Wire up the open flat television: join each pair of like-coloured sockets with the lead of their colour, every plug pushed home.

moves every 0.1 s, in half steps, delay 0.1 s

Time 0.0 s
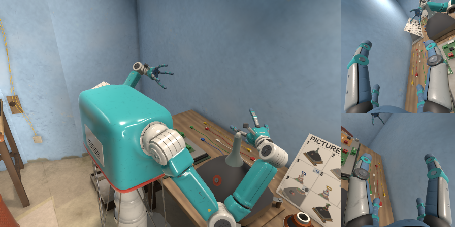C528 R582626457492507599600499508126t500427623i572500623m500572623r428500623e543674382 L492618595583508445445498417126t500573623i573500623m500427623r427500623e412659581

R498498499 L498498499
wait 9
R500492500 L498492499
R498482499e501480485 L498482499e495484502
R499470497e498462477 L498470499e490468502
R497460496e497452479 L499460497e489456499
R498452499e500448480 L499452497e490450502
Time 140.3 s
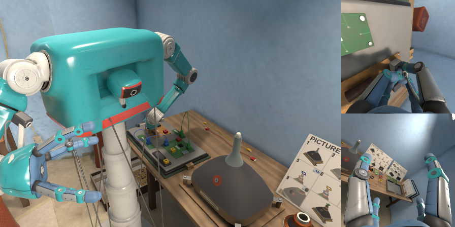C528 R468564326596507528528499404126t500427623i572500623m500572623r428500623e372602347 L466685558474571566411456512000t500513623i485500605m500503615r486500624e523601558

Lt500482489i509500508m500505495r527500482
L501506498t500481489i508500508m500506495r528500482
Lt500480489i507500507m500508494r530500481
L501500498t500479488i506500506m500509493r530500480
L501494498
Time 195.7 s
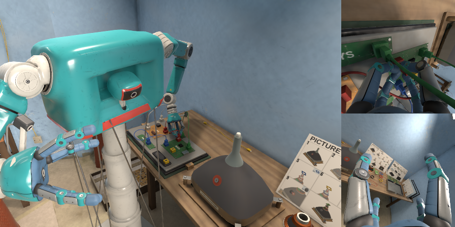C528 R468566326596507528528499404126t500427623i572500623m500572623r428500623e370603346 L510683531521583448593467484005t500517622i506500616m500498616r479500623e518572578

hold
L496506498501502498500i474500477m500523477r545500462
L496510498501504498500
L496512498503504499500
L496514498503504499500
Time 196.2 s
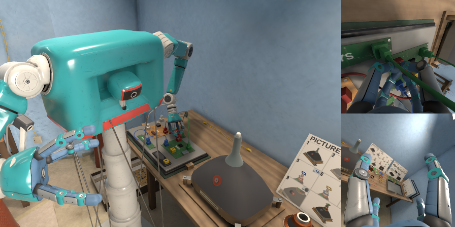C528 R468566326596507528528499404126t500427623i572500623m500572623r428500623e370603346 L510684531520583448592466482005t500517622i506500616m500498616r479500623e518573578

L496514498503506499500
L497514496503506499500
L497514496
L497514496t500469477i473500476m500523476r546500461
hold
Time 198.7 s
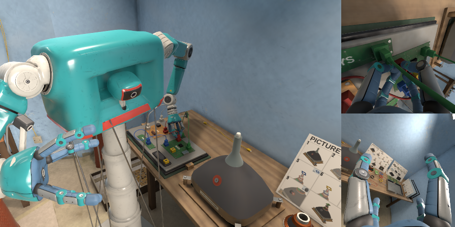C528 R468565326596507528528499404126t500427623i572500623m500572623r428500623e370603346 L510684531520583448591465478010t500518622i509500618m500495616r478500624e518573578

Lt500509502i517500506r495500500
Lt500508501
Li510500503r496500500
Lt500500499i511500503
L499488506t500498500i512500503
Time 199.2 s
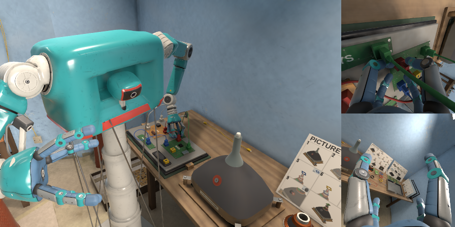C528 R468566326596507528528499404126t500427623i572500623m500572623r428500623e370603346 L509684531520583448591465479040t500528623i519500622m500474623r473500623e518573578

L494470513i513500503
L490448522i512500501r499500500
L484430525i504500500
L480418528i497500499r501500500
L482412529i495500499r502500500
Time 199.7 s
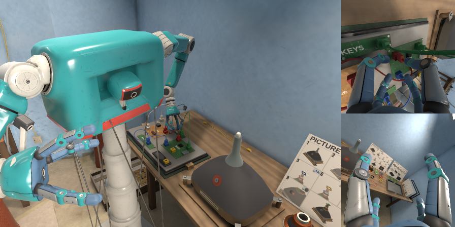C528 R468565326596507528528499404126t500427623i572500623m500572623r428500623e370603346 L506669537520583448591465478039t500526623i531500624m500474623r472500623e521559579

L486416525i495500499
L491424520499500502500
L497440516
L500458513500500500500
L500476509
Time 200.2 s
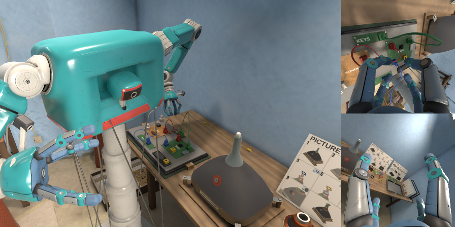C528 R468566326596507528528499404126t500427623i572500623m500572623r428500623e370603346 L504651542519583448591465478039t500526623i526500623m500474623r474500623e529544575

hold
hold
hold
hold
L520498518503494504500
L543496536505488509500
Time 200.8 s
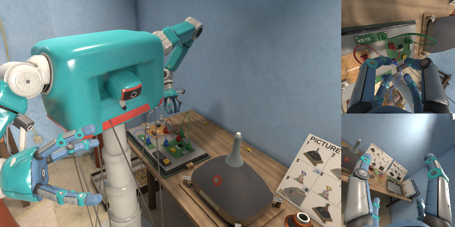C528 R468566326596507528528499404126t500427623i572500623m500572623r428500623e370603346 L506650544519584449592467480039t500526623i526500623m500474623r474500623e530542574

L562498542512472512500
L574504544517454515500
L579510530515446516500
L578516517511444514500
L576522503509444513500
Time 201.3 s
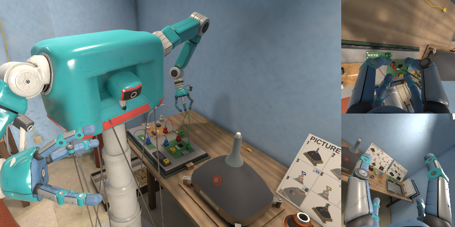C528 R468566326596507528528499404126t500427623i572500623m500572623r428500623e370603346 L526653553524592469597480516039t500526623i526500623m500474623r474500623e537536567

L575524491507444514500
L574526484501444516500
L571526480497444516500
L565526475492444516500
L557524472490444517500
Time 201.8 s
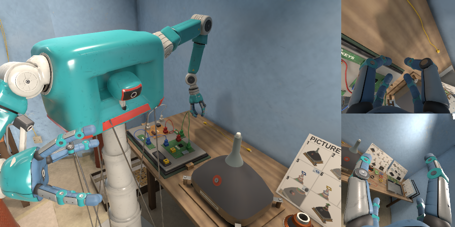C528 R468566326596507528528499404126t500427623i572500623m500572623r428500623e370603346 L546661549523596482577494564039t500526623i526500623m500474623r474500623e539538566

L556522471487446518500
L554520470483448518500
L551520471481448517500
L548518472479446517500
L548518472479448517500
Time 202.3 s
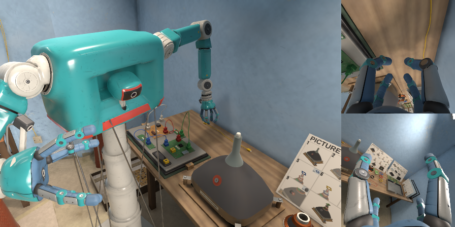C528 R468566326596507528528499404126t500427623i572500623m500572623r428500623e370603346 L560667540517596476534517592039t500526623i526500623m500474623r474500623e539546568

L548516474477450516500
L548516474475450515500
L543516478473450516500
L544514476472450513500
L542512480472450513500
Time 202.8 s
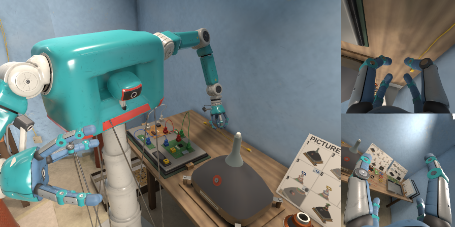C528 R468566326596507528528499404126t500427623i572500623m500572623r428500623e370603346 L573672533518590461484541590039t500526623i526500623m500474623r474500623e538558569

L542512480470452512500
L542512482470452512500
L539512483468452512500
L541510484467452509500
L540510486467452509500e474560499
